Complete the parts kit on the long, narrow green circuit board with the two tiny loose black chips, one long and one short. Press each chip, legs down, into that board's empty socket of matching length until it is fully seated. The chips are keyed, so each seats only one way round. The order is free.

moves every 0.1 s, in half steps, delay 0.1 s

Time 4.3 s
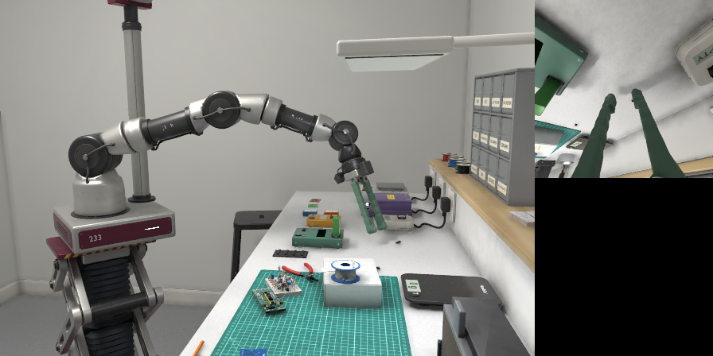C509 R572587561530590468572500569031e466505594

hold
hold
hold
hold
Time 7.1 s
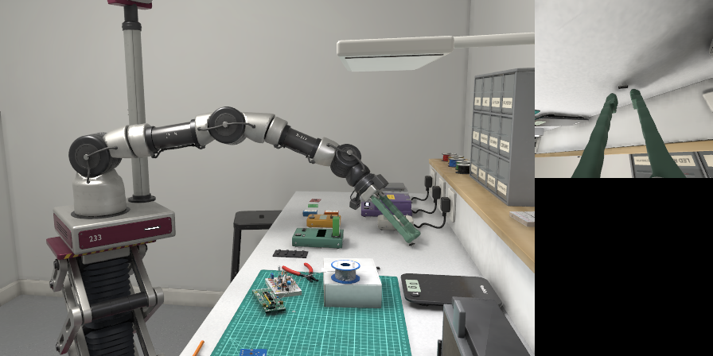C509 R593591550559568457559500581024e470518595

R493516506
R493510506
R491508506
hold
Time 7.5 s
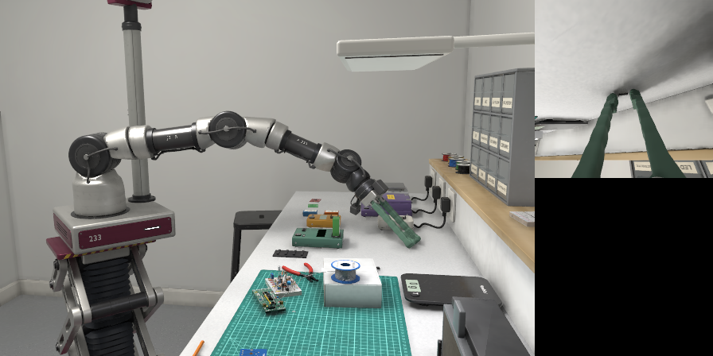C509 R593593550559568457559500581024e470520595

hold
hold
hold
R491504506499500502492
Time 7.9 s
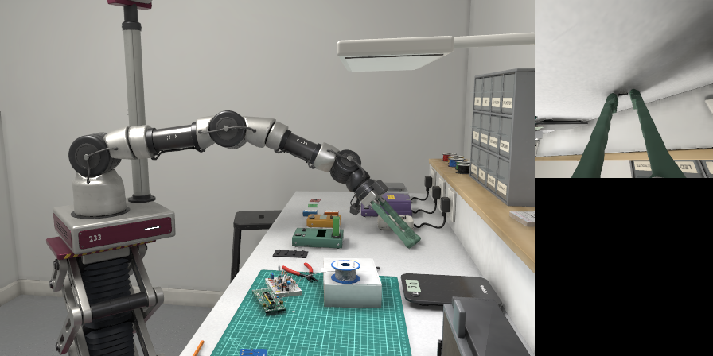C509 R593593550560568457559500581024e470520595

hold
R491504505500500500500
hold
R490502503
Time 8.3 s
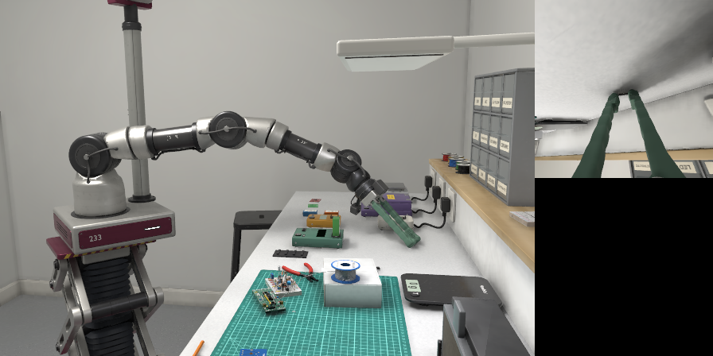C509 R594593550560568457559500581018e470520595

hold
R490498503
R490494503
R491490505
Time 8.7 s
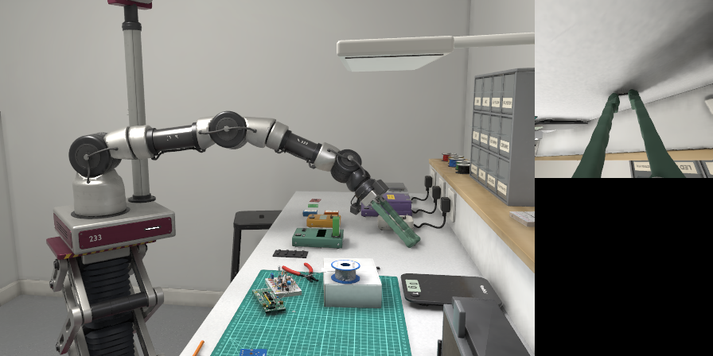C509 R593593550559568457559500581018e470520595

R491486506
R491486506
R491490505
R491494505
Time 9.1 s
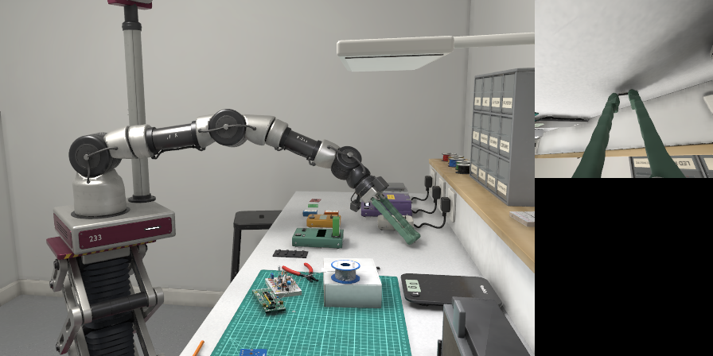C509 R593591550559568457559500581018e470518595

hold
hold
R491484505
R486468502
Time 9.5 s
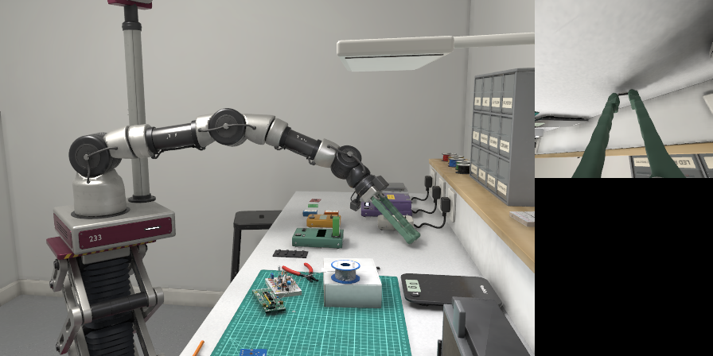C509 R593590550559568457559500581018e470518595

R469450494
R452444484
R433450472500502500500
R414470463
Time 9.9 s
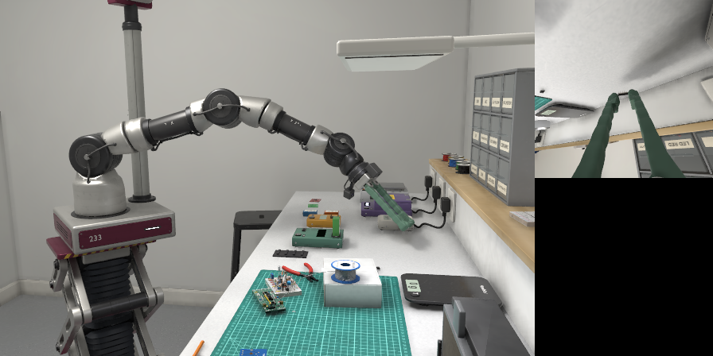C509 R587579546560568457559500581018e467505596

R404488459498502501500
R404496457498502501500
R406500459
R406502459501502502500
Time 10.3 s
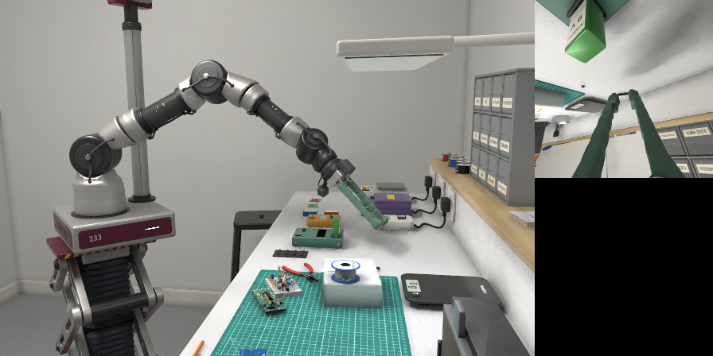C509 R565577535560567456560500580018e457483600

R402502458501504502500
R404506459
R411522462
R420540463499502502500
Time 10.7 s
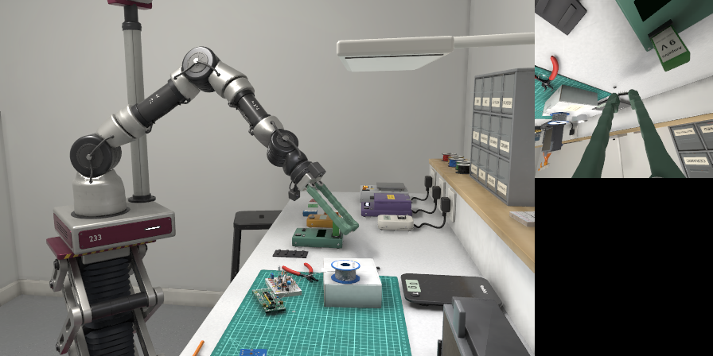C509 R547578526559567456561499579018e453477602

R444550476e528542482
R465552486500502500500e535552482
R480544493e529546476
R487532499e523538471
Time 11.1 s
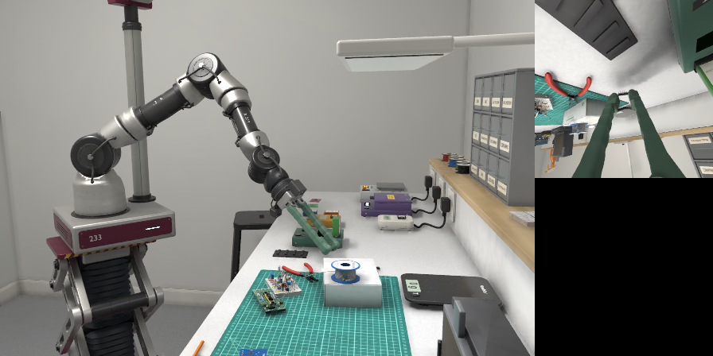C509 R536588521558568455562499579018e456482605

R492522502
R497514503
R496510501
R497506503
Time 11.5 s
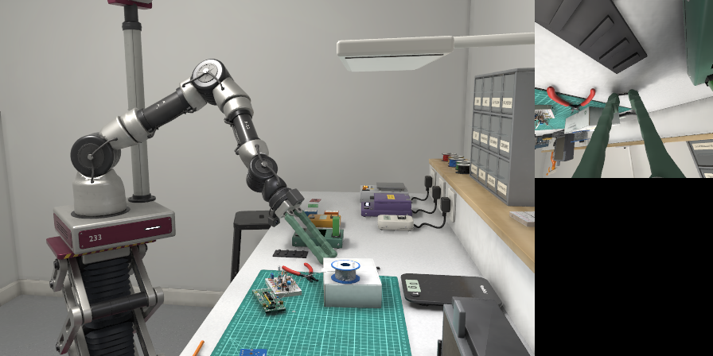C509 R535593520558568455562499579018e459486605

hold
hold
hold
hold
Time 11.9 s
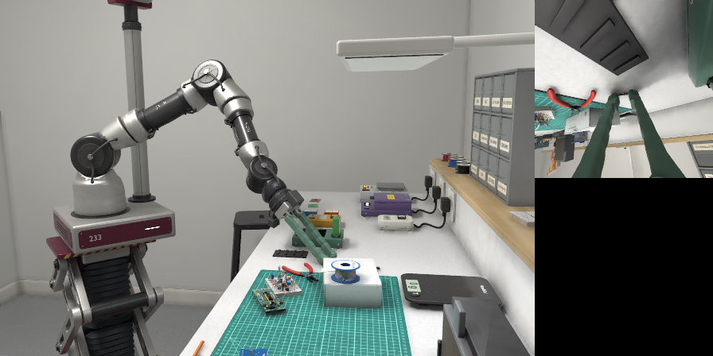C509 R535593520558568455562499579018e459487606

hold
R498502507
hold
hold
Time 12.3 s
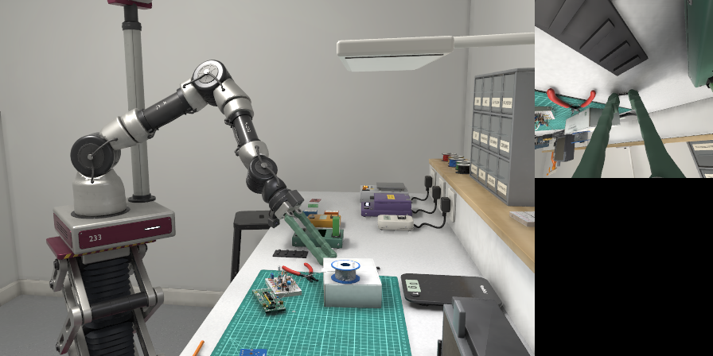C509 R535593520558568455562499579018e459487606

hold
R497504505
R499506504
R499508504
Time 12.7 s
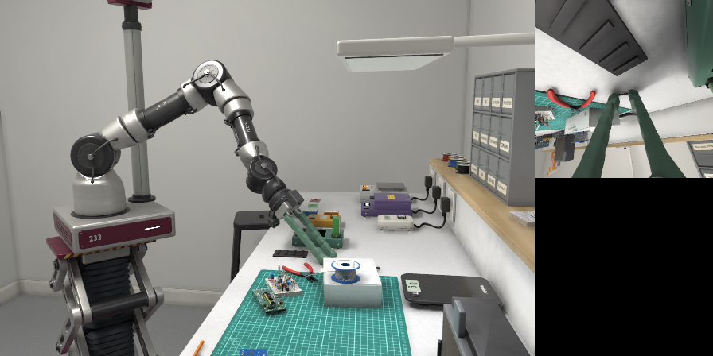C509 R535593521558567455562499579018e459487606

hold
hold
R499506504501500502506
R499502504
R499496504
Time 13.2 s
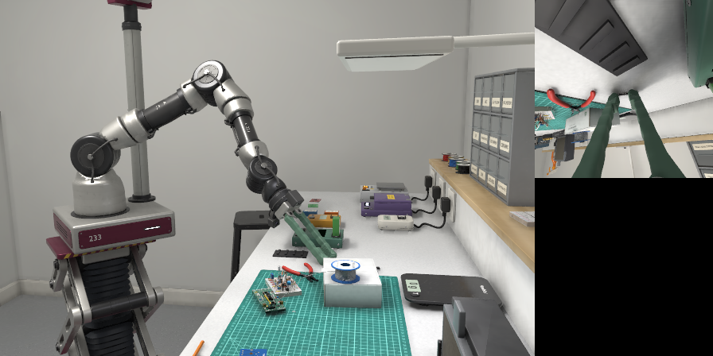C509 R535593520558568455562500578019e459487606

R500490506
R497486505
R497486503
R499492504499494504500
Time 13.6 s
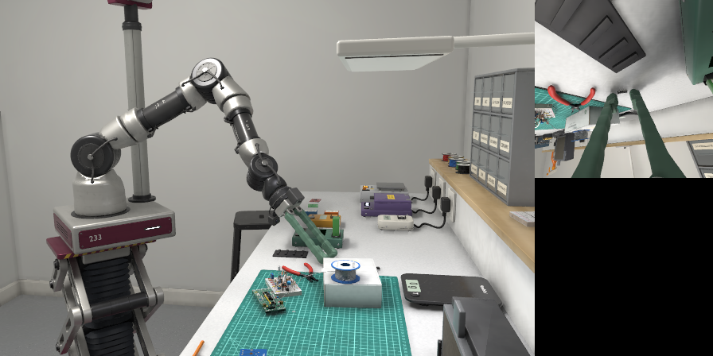C509 R535592521558568455562500579024e458485605

R499498504499488511500
R495500505497480521500
R494504508499470529500
R492504510499470527500
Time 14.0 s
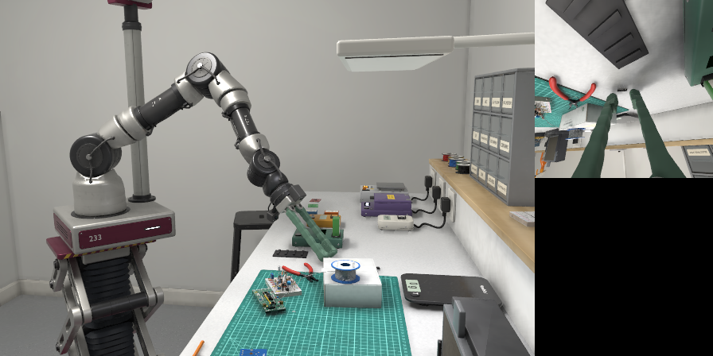C509 R535591521555572459555506583024e455480598

R495498505499474519500
R499500511500474516500
R499496504500474516496
R497496503501468520500
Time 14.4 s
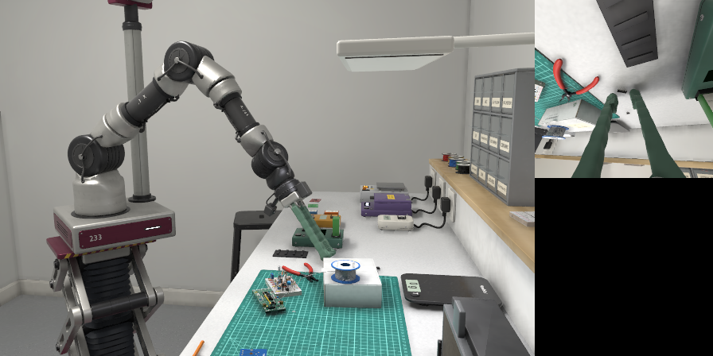C509 R535591522550581468535514592024e444474573

R496500509502460524500e453568349
R497500511504454524500e466580372
R497500511508452523500
R498498509508452521500
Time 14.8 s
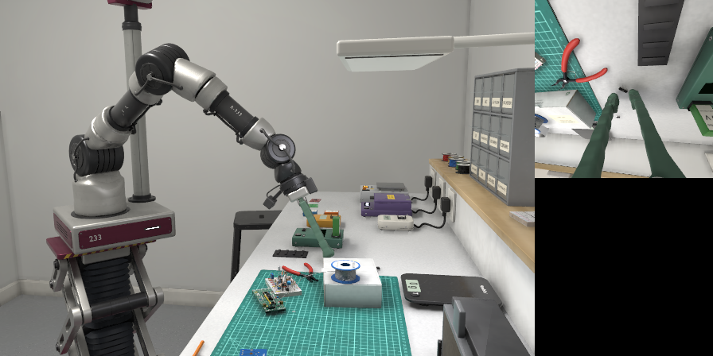C509 R535590521541590483502518598020e432483543

R499498511509448518500
R499496513510448516500
R498494509510450514500
R498496509509452510500
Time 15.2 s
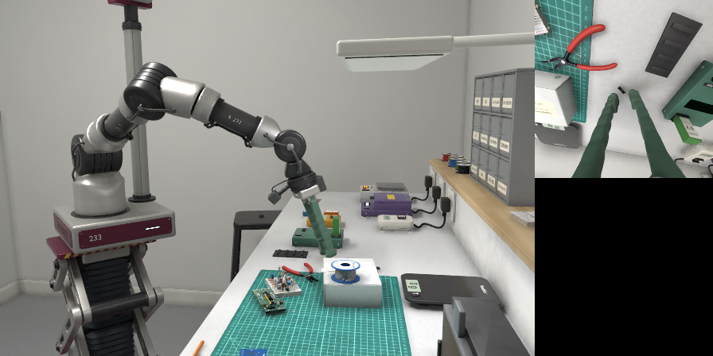C509 R535589522531595503464509593020e431497533

R498496509508454508500
R498494507507466504500
R498494507505478503500
hold
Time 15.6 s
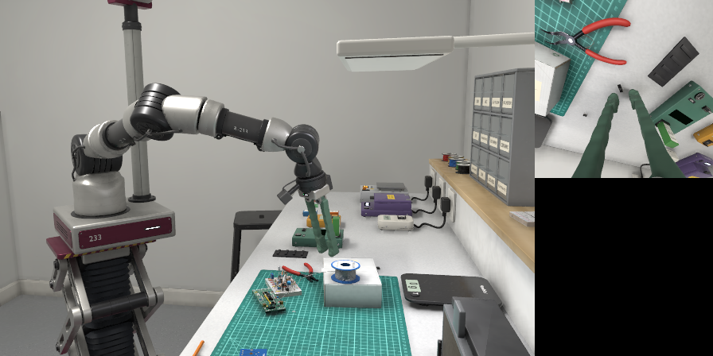C509 R535589522523596516440501580020e434504531

hold
hold
hold
hold
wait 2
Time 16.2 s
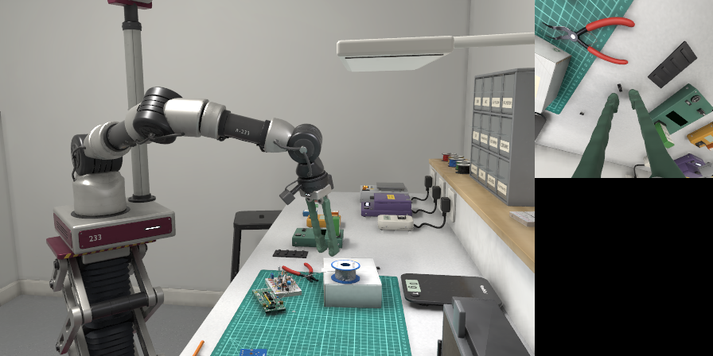C509 R535589523522596517436500577020e435506532

R499496502
hold
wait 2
R496508499500496500493
R497518495500492500500
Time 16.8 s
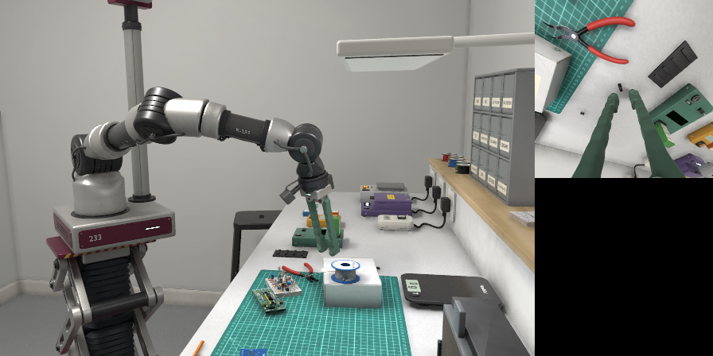C509 R535589522522596517436501577020e435506532

R497522495500494500500
R496518499
R495512503
R497506503
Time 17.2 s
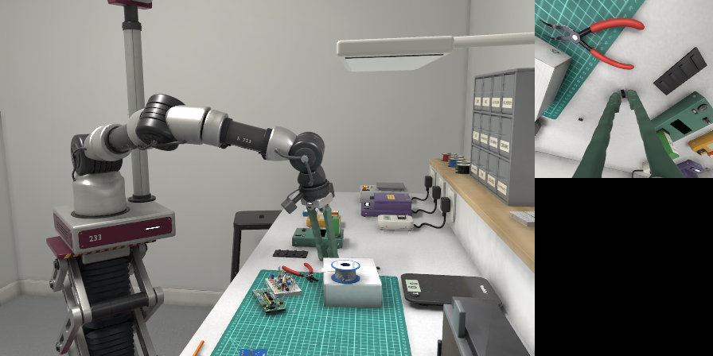C509 R535594521520596518433500575013e437510531

hold
R499502502
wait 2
R499502502500500500495
hold
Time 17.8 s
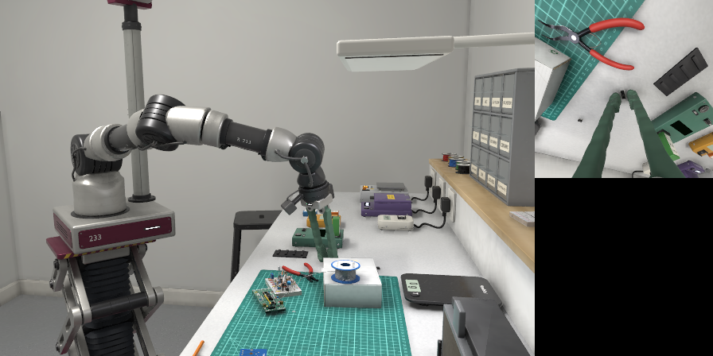C509 R535594521520596518433500575013e437510531

hold
R495502505500500500497
hold
hold
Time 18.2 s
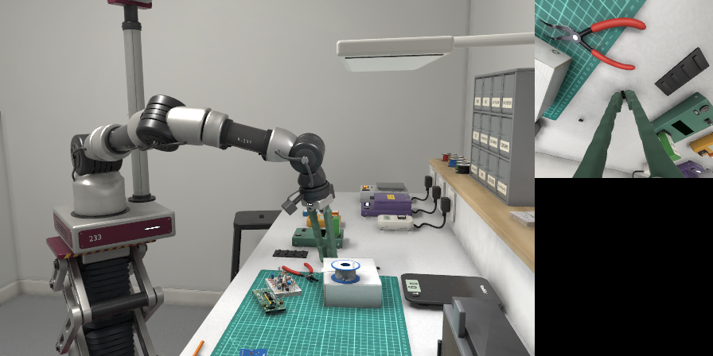C509 R535594521521596518433500575006e437510532

hold
R495500505
R495498505
hold
R495496505
hold
R497492503
R497488503
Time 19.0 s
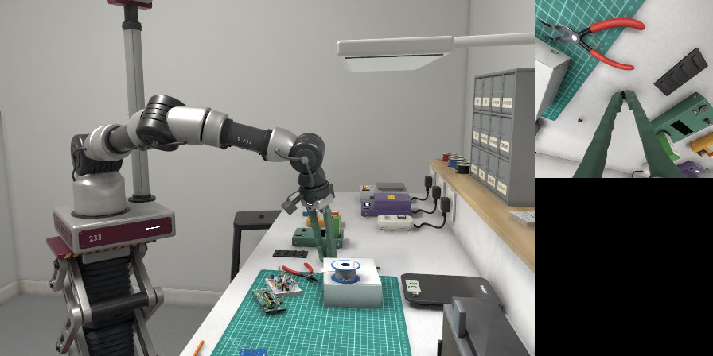C509 R535594521520596518433500575006e437510532

R497486505
R497486505
R497488505
hold
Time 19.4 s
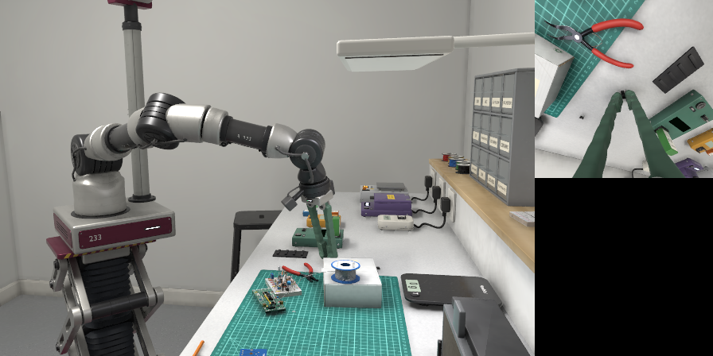C509 R535591521520596518433500575006e437509532

hold
hold
R494482502500504500500
R494464500500510500500
R490444494499526504500
